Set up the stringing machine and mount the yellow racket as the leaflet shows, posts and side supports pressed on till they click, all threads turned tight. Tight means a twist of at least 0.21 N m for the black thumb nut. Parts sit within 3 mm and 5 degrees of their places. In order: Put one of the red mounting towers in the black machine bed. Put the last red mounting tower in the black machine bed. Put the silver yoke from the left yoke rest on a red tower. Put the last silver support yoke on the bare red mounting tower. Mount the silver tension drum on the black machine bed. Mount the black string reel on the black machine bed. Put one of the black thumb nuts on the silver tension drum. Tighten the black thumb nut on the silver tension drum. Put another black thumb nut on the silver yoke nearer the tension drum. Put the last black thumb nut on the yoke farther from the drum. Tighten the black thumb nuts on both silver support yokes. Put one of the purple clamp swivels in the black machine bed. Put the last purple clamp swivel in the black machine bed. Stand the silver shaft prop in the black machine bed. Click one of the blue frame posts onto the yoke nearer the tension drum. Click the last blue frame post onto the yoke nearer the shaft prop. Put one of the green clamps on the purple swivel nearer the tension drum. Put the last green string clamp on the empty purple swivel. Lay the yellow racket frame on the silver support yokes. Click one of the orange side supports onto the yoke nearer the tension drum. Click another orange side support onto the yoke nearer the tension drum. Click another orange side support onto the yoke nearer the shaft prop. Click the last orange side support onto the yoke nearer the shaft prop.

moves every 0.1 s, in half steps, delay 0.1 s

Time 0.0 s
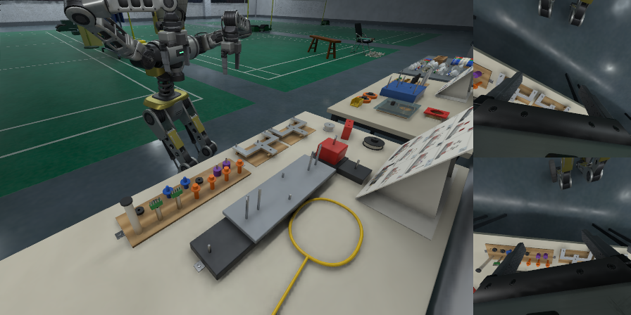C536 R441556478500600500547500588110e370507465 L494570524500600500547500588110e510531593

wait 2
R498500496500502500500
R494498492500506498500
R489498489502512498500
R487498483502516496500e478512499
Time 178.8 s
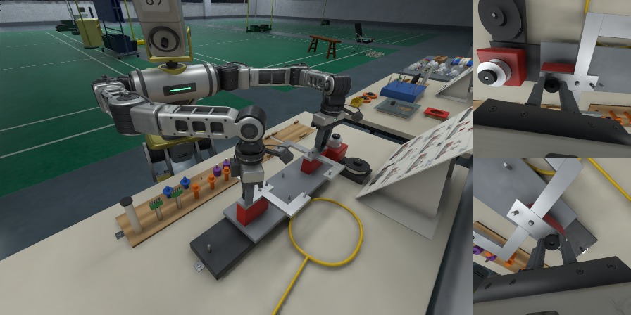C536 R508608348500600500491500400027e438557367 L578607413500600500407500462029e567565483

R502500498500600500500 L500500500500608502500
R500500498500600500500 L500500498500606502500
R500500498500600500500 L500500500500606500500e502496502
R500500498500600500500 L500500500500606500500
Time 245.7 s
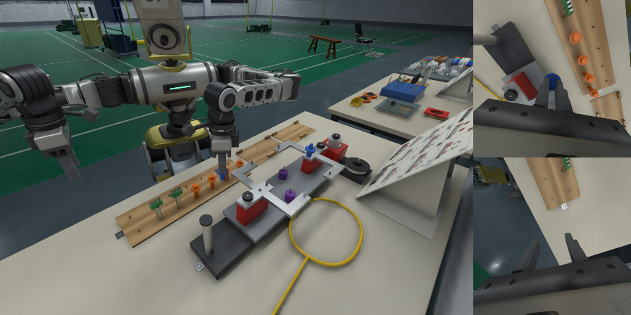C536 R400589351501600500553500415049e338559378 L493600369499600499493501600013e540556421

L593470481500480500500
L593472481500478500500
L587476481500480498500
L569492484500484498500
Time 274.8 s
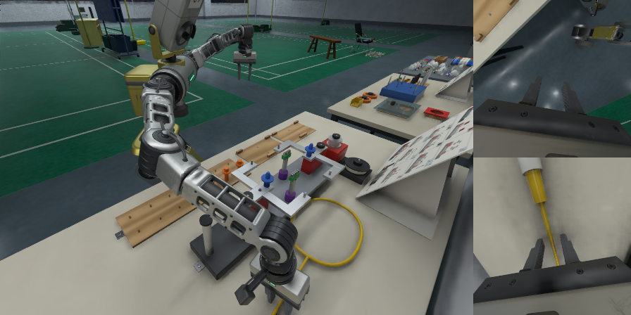C536 R525640297513598489425517564006e460567342 L511584536500600501401500510040e472550592

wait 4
R500498500
R502490498500502500500
R504476496500506500500
R506468494500510500500
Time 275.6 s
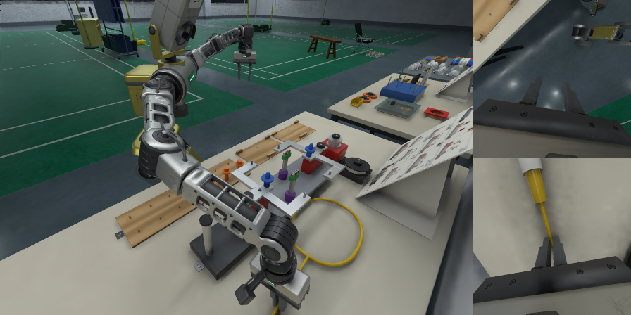C536 R525639297513598488426517564006e460567342 L511584535500600501401500510040e472550592

R508468492500514500500
R510468491500514500500
R508466494500510500500
R504458494500508500500
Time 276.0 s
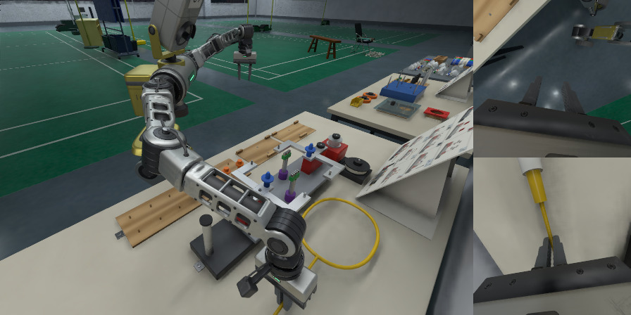C536 R527632295511599487433517572006e462565343 L511584535500600501401500510040e472550592

R502448496500506500500
R502430498500504500500
R502412500
R496402506
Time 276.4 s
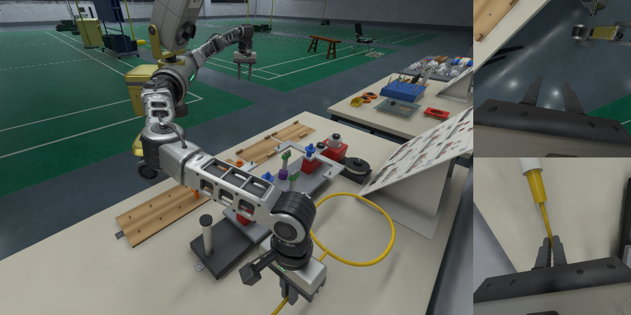C536 R527618294511599487436517574006e462561343 L511584535500600501401500510040e472550592

R487402517
R472416534502498498500
R453438553
R439460567
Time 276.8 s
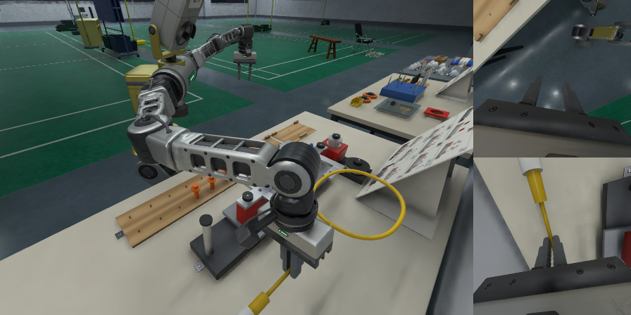C536 R523598300512598487435518574006e452559340 L511584536500600501401500510040e472550592

R436478576502498500500
R434488578
R432490580e430534502 Le500500500
R432490580502498500500
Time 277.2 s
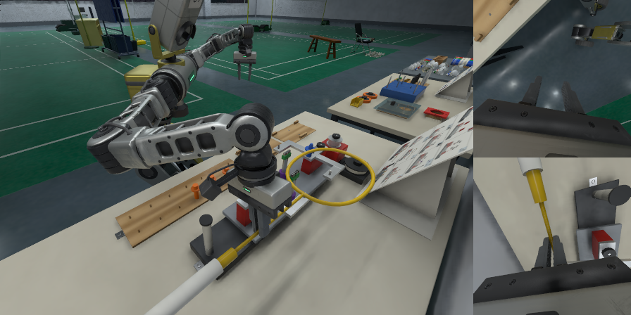C536 R508593316512598487435518573006e434565339 L511584535500600501401500510040e472550592

R434492580
R442500569504498502500
R457512552e456506508
R474518531502498502500e466498508
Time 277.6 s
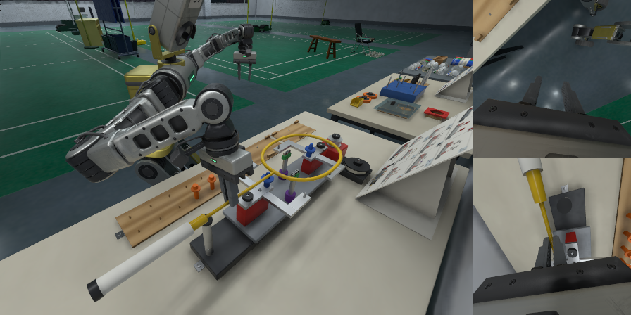C536 R496591330513598487434519573006e425570341 L511584536500600501401500510040e472550591

R489514515e482498505
R500506504e494494500
hold
hold
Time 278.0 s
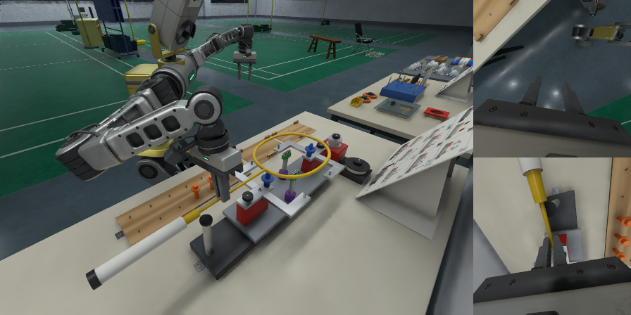C536 R493594334512598488433517573006e420569342 L511584536500600501401500510040e472551591

hold
hold
R500502500
R500506500
R500508500
